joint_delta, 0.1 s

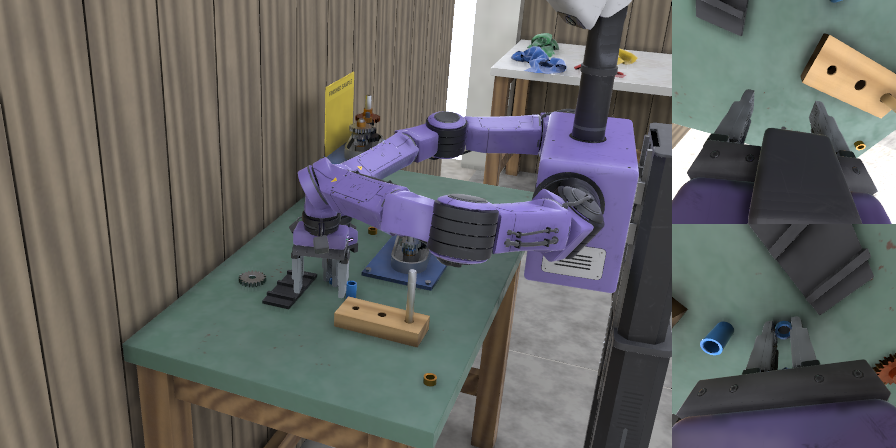R joints 90 -10 81 55 65 99 -21, 519 118 14, 0 0 -100, 82 -57 0, 21. L joints 122 61 57 106 -47 -98 -13, 491 300 92, 0 0 -100, -99 -13 0, 73. Torso joints 714. Base. Camera 96 1508 807, 26 -87 -42, -95 -30 2

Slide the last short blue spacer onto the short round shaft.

R533524511545508525507496 L464463519440512532461500
